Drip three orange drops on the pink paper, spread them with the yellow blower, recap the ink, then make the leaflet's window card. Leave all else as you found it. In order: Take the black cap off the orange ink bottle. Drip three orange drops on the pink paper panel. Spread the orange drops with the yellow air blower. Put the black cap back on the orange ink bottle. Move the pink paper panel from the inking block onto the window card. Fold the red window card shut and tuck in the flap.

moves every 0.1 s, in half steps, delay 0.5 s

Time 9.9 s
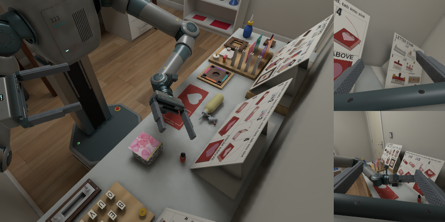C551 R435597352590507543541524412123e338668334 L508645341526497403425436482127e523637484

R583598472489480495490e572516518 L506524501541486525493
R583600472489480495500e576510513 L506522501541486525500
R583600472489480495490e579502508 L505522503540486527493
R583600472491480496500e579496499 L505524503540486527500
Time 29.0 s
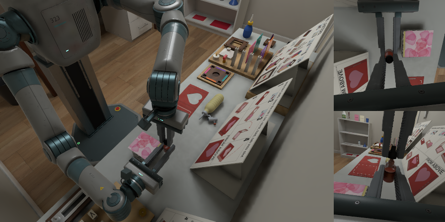C551 R500666344559509580580500440023e395669345 L497655340500600500412500548018e500584425

hold
hold
R496496507499500502500 L519496525498502499500
R493496510496502504500 L538500548500506500500
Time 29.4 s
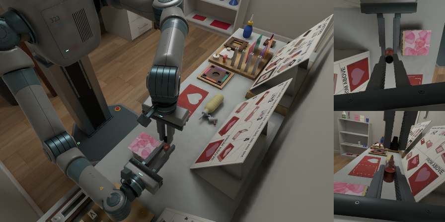C551 R500666344559509580580499440023e395669345 L497651340500600500412500548018e500582425

R487494518491504509500 L551524572500510500500
R483492525485508513500 L551556586500514500500e567526572
R479490530481508515500 L544584591500516500500
R473488531480510517500 L539596591500516500500
R473486531480510517500 L537602592502516501500
R473488531480510517500 L536606589502516501500
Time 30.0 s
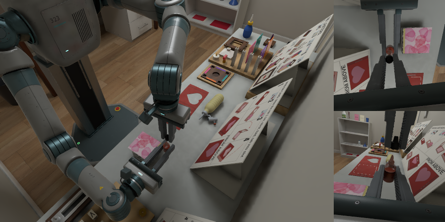C551 R499665344559510580580500440023e395670345 L499651342501600500413501549018e503582428

R473488531480508517500 L530612575500516500500e535566555
R471490530479510519500e475496492 L522616555500514500500e521564539
R473490531482508518500 L511606532500512500500
R475490528483508516500 L505586516
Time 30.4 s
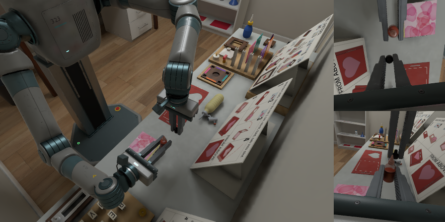C551 R496664348562523575577500436023e388673345 L507663356501600499417501556018e515587442

R479492521487506513500 L501558507500504500500
R486494515489504508500 L498536504
R491494509493502505500 L499516502
L499506502498500499524
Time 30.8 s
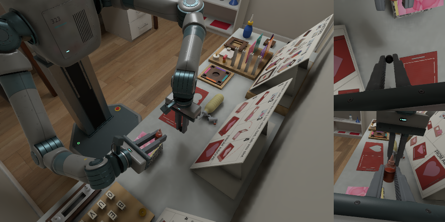C551 R492663353563538568573500432023e381674343 L513682369500600500423500564018e522597452

hold
L499498502
hold
hold
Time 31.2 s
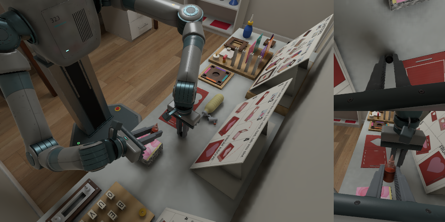C551 R489662357562548562570500429023e379673342 L513693371500600500425500566018e522604453

hold
L502470505499500502500
L510442512496500504500
L532428534487500512500e537470570
L554434558479500519500e551480613
L573444579471500526500e556496647
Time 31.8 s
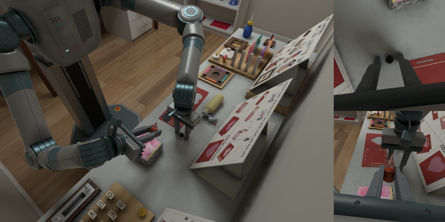C551 R488661357562550560570500429023e378673341 L513695371500600500425500566042e522605453

L581450585467500530500
L584458587466500532500
L584464587466500532508
L584476587467500530500
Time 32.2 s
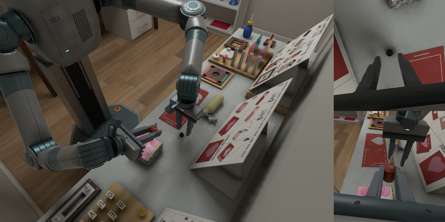C551 R488661357562550560570500429023e378673341 L516687374497600496425500566042e524602458

L586486588465500530518
L585498589465500530500
L587508590465500530511e489554580
L587516590465500530500e488552555
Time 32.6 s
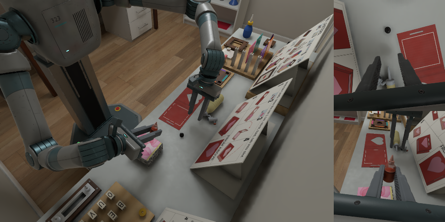C551 R488661357562550560570500429023e379673341 L530679388480595478425500566042e533602484

L584522587467500530505
L570520575471500526500
L554516558477500520500
L530508535
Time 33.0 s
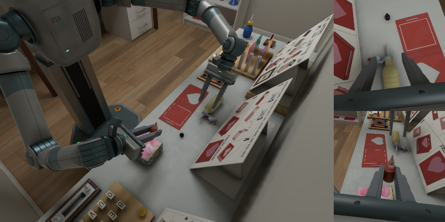C551 R488661357562550560570500428023e379673341 L544677402464584460425500567071e534610505

L513502515494500504500
hold
hold
L497498501
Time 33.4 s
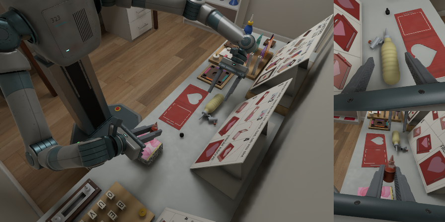C551 R488661357562550560570500428023e378673341 L558680416451568445425500567076e532618513

hold
hold
hold
L496498498
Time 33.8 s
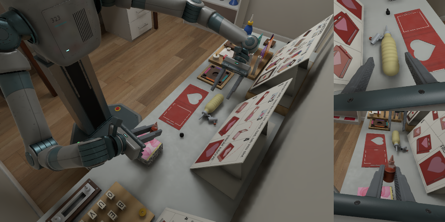C551 R488661357562550560570500429023e379673341 L561681420449564442425501567076e531621513

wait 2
L482514482
L468530466500500500497
L456544454
L456546454500500500497
L462538463
